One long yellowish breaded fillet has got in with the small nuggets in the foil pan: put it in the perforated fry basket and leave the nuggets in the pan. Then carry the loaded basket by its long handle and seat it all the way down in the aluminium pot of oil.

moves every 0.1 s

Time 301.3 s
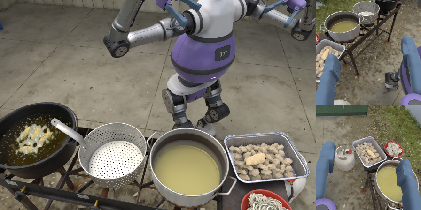C545 R530595451579545458448511415100e453642486 L628620499420542457445477580100e704663555

R500500500500500500474
R503505497500499500500
R508513493500498501500
R515523487500496502500
R521532482499494503500
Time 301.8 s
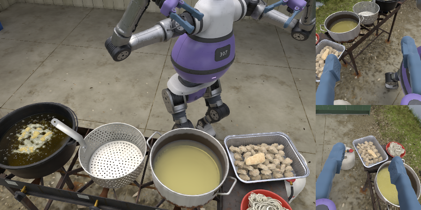C545 R534601448580546461451510413074e454646484 L628620499420542457445477580100e704663555

R524538479499493504500
R525541479499493504500
R526541478499493504500
R526541478499493503500
R525541478499493503500
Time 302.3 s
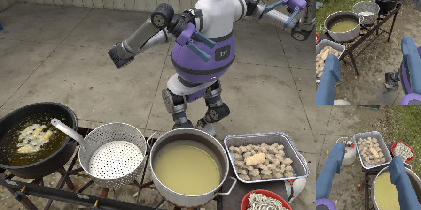C545 R548623436581551471463506407074e457654481 L628620499420542457445477580100e704663555

R526541477499493504500
R525540477499493504500
R525540477499494503500
R526541477499493503500
R526541477499493504500
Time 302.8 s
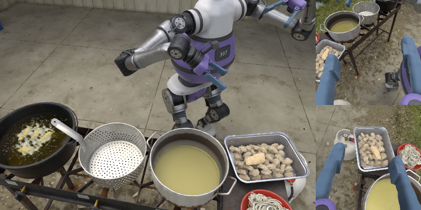C545 R562646424581556482476502403074e464660474 L628620499420542457445477580100e704663555

R526540478499493504500
R526541478499493504500
R526541477498494504500
R525541477498494504500
R525541478499493504500
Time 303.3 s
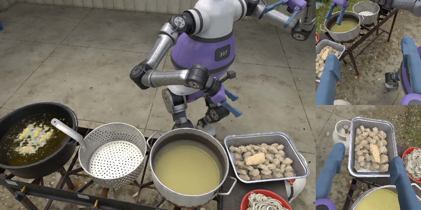C545 R578671410578563493491499400074e481672464 L628620499420542457445477580100e704663555

R525541478499493503500
R526541477499494503500
R526541477499494504500
R525541477499494504500
R525541478499494504500
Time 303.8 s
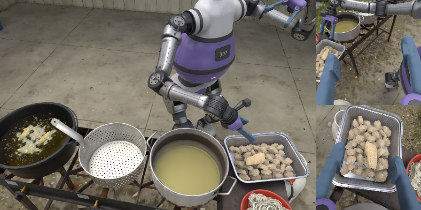C545 R592694397573568502505498400074e502677458 L628620499420542457445477580100e704663555

R524541481498495503500
R524542485498496502500
R520540489499497502500
R517535494
R512526497
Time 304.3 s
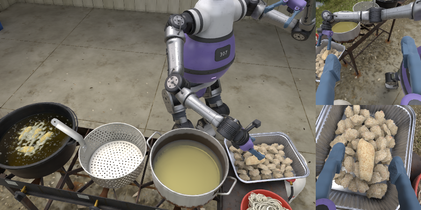C545 R604716392571570507512497401074e521679456 L628620499420542457445477580100e704663555

R508518499
R505511500
hold
hold
hold
hold
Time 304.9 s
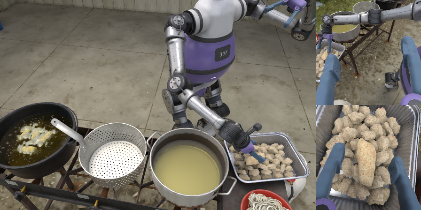C545 R605720391571570506512497401074e524680456 L628620499420542457445477580100e704663555

R501508497501500502487
R502516494501500504500
R503520496
R503522499500501501500
R503520500
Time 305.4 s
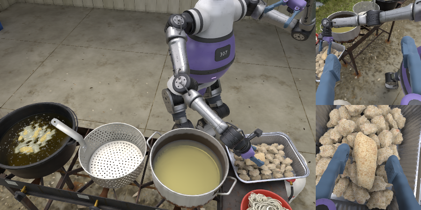C545 R606728390568573506511498401061e531679456 L628620499420542457445477580100e704663555

R503516500
R502508500
hold
hold
R500501500500500501472
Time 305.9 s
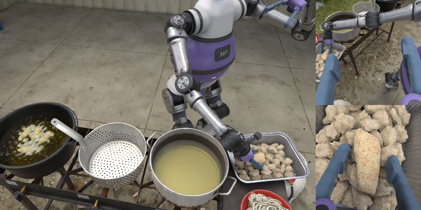C545 R607732390568573506511498401061e533679457 L628620499420542457445477580100e704663555

hold
hold
hold
hold
hold
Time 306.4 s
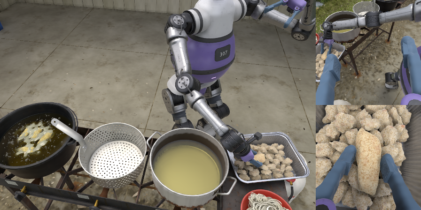C545 R607732390568573506511498401040e533679457 L628620499420542457445477580100e704663555

hold
hold
R500490500
R500479500500500499490
R498468500500501500500
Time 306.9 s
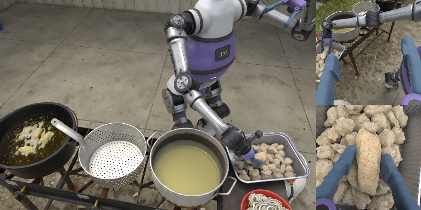C545 R607728390568573506511498401040e531679456 L628620499420542457445477580100e704663555

R495460500501503500500
R490455500501506500500e475497497
R485456499501510500500e471499499
R480462499501513500500
R477468500501514500500
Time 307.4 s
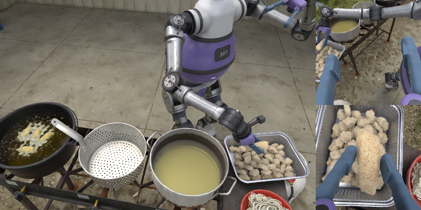C545 R602707390568574498498499400039e516677455 L628620499420541457445477580100e704663555

R480475500501513500500
R484481499501511500500
R488488499501508500500
R492492499500505501500
R496495500500503500500
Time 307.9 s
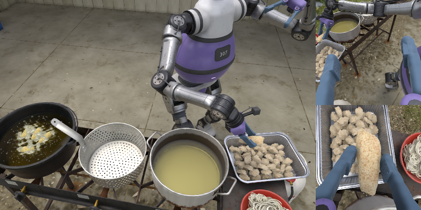C545 R592696390565574485477500403039e505676456 L628620499420542457445477580100e704663555

hold
hold
hold
R490500500500502501507
R478500500500506501500
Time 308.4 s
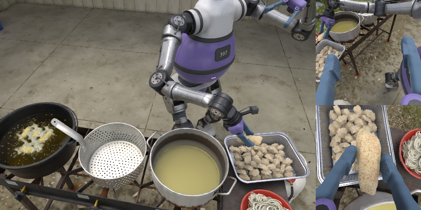C545 R590695390565574483475500403039e503676457 L628620499420542457445477580100e704663555

R465499500501511501500
R455500500501513501500
R449500500500514501500
R447499501501516501505
R446499501501516501500
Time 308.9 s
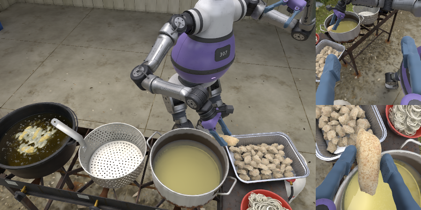C545 R563695390556576466448500414040e482673465 L628620499420542457445477580100e704663555

R447499500501516502500
R447500500501516502500
R446499500500516502500
R446499501500515501500
R446499501501515501500
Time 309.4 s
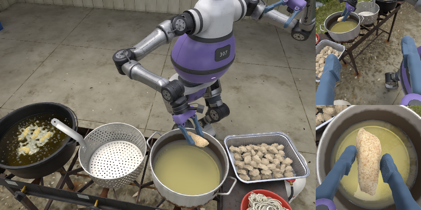C545 R536695391543577453427499432040e461660478 L628620499420541457445477580100e704663555

R446500500501516502500
R446501500501516502500
R446501501501515502500
R446501501500515502500
R446502500500515502500
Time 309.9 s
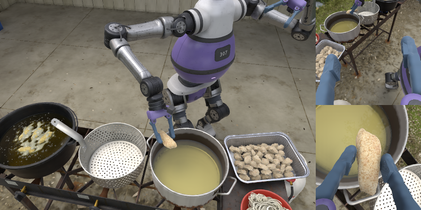C545 R503695391523579443409497459040e451634489 L628620499420541457445477580100e704663555

R446503499500515501500
R446504499501515501500
R446504499501515502500
R446505498501515502500
R446506498500514502500
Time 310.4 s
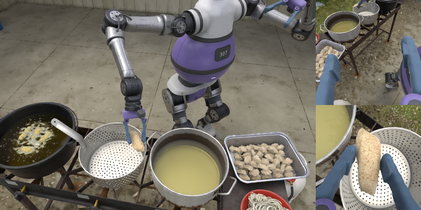C545 R476697391507580440402495483040e451622495 L628620499420542457445477580100e704663555

R447509499500514501500
R449514499500514501500
R458524499500511502500
R470535499500508502500
R483543500500505501500
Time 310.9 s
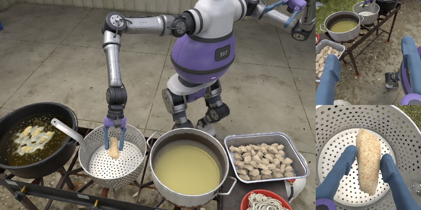C545 R451711391491580440400493506040e451625493 L628620499420542457445477580100e704663555

R493546500
R498545500
R500543500
R500537500
R500530500
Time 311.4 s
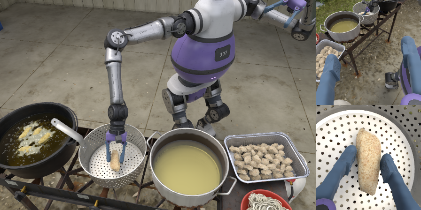C545 R450734391491580440400493507040e452640488 L628620499420542457445477580100e704663555

R500522501
R500515501500501500519
R500507500
hold
hold
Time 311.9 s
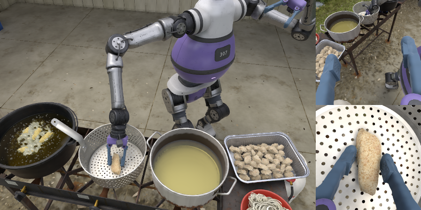C545 R450739391490580440401493507040e452646487 L628620499420542457445477580100e704663555

hold
hold
hold
hold
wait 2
R498491501500500498500
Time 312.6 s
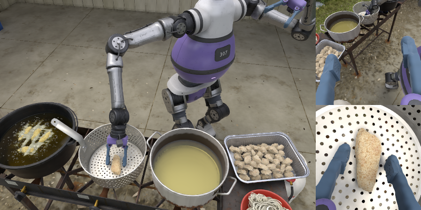C545 R450739391490580440401493507059e452646487 L628620499420542457445477580100e704663555

R496479501499500497500
R495466502498501495500
R495458503498502493500
R493452504497502492500
R491450506497502491491
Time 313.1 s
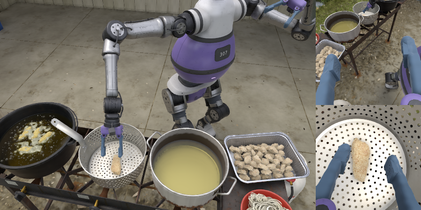C545 R447720392497578437401504510059e451630491 L628620499420542457445477580100e704663555

R486452512496503489500
R482458518496503486500
R478466524495503485500
R475473528494503484500
R472479531494504483500
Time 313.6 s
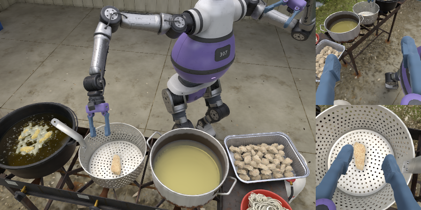C545 R436699403511571430406530514050e444626513 L628620499420541457445477580100e704663555

R470483532494504483500
R468485528494503484500
R463486523495503484500
R458488514495504485500
R456491506495504487500
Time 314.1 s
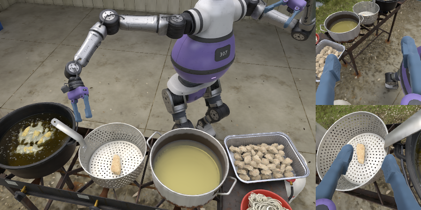C545 R417690418526556421420558516050e440638528 L628620499420541457445477580100e704663555

R461495498496502490500
R468497493498502492500
R477498492499502495500
R484499494499501498500
hold
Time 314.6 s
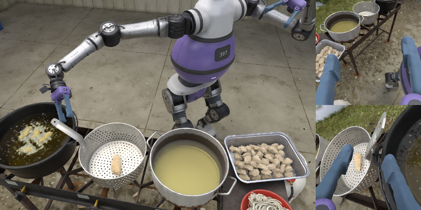C545 R401689416531548418429569515050e441646515 L628620499420542457445477580100e704663555

R497500499
R499500500500501500500
hold
R500500500500500500500
hold
hold
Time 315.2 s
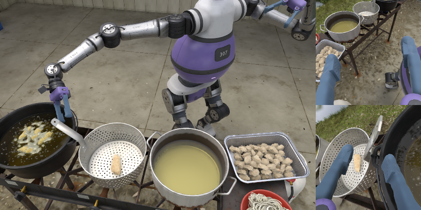C545 R400689415530548418430569515050e441646514 L628620499420542457445477580100e704663555

R502504494
R504507488
R506511483
R506513480
R506512480
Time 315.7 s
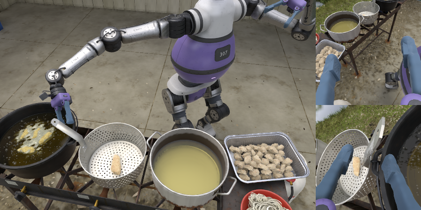C545 R402692410530548418430570515050e443649507 L628620499420542457445477580100e704663555

R506511482
R505509486
R503505490
R501502495
hold
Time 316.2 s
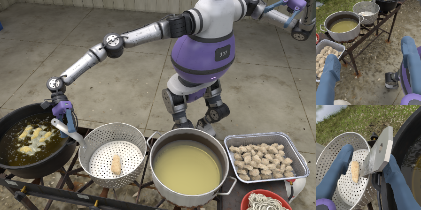C545 R405697402530548418430569515050e447651498 L628620499420542457445477580100e704663555

hold
R500500500500500500460
R500500500500500500460
R500500500500500500460
R500500500500500500460
R500500500500500500472
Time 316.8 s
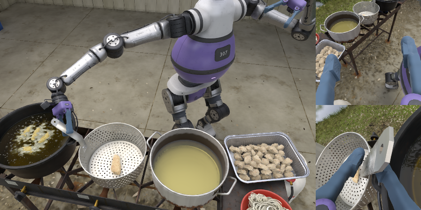C545 R405697402530548418430569515007e447651498 L628620499420542457445477580100e704663555

hold
hold
hold
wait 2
R501492506499498497500
R502481512498496494500
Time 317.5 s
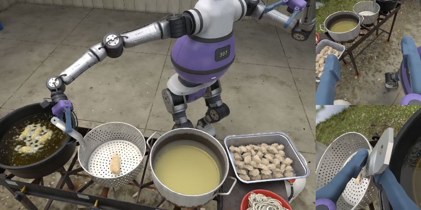C545 R405696402532547418430570514003e446651499 L628620498420542457445477580100e704663555

R504469518496494491500
R506461522495494489500
R506457522495494488500
R507454520495494488500
R505451514494496490500
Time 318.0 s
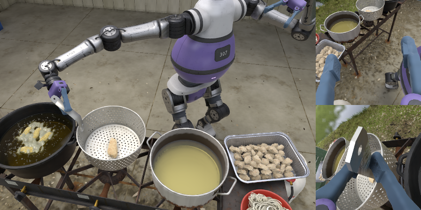C545 R407676413547537420441581502006e443646507 L628620499420542457445477580100e704663555

R503448510495497492500
R501452505
R501459501497500496500
R501469500
R501479500
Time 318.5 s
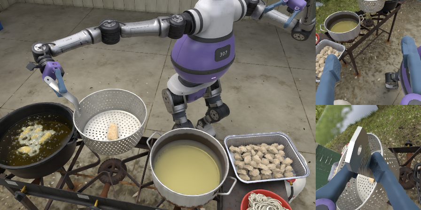C545 R408653416552531420445584497006e443639509 L628620499420542457445477580100e704663555

R500489500
hold
hold
R508499497
R516499495
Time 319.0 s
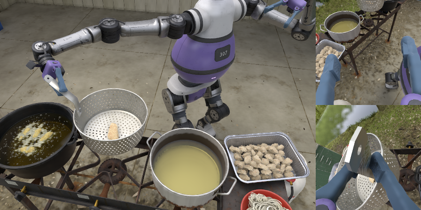C545 R409652415551531420445583497006e442638510 L628620499420542457445477580100e704663555

R525499492500500496500
R532500489
R539501486
R544502484500499496500
R547502483
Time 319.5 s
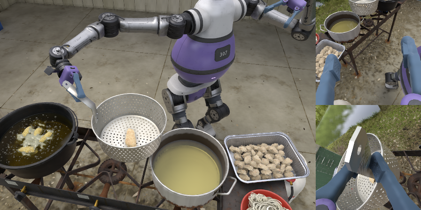C545 R430653407551530419446584497006e441636521 L628620499420542457445477580100e704663555

R547501482500499496500
R547501482
R548501482500499496500
R547501482501499496500e501503492
R547501482501499496500
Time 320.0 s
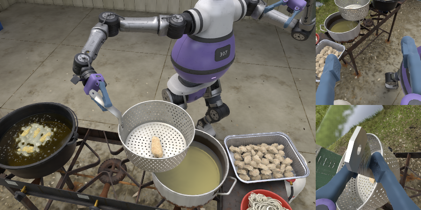C545 R453655397551530420448585498006e441635520 L628620499420542457445477580100e704663555

R547501482500499496500
R546502483
R545501483500499496500
R542502484
R533508488
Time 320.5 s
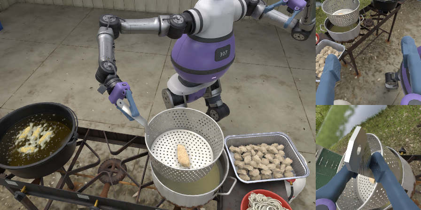C545 R479657386552529420449586498006e443634511 L628620499420542457445477580100e704663555

R523513492
R512514496
R504511499
R501505501500500497500
R500500501
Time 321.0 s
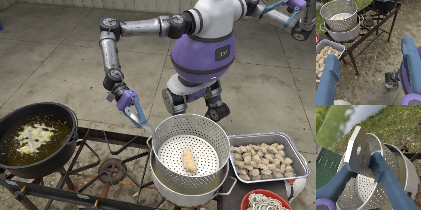C545 R484664384553529420449586498006e443636507 L628620499420542457445477580100e704663555

R500498501500500496500
R500497500499500496500
R500497500499500496500
R500498500499500496500
hold
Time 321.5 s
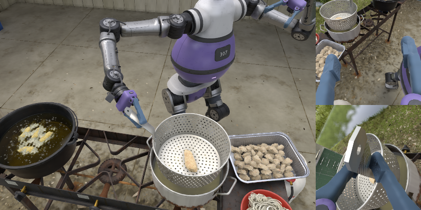C545 R484664384553528420451587498006e443637507 L628620499420542457445477580100e704663555

hold
hold
hold
R501496501
R501495501
hold
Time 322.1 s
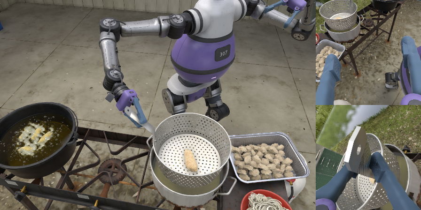C545 R484663384553528420451587498006e443636507 L628620499420542457445477580100e704663555

hold
hold
R500508500
R500519499500500497500
R501528499
R501533499501500498500
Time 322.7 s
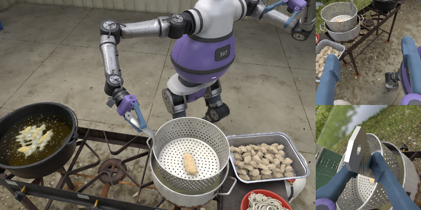C545 R484671384553528420452587498006e443640506 L628620498420542457445477580100e704663555

R501535500
R500534500
R500530500
R501525501
R500519501
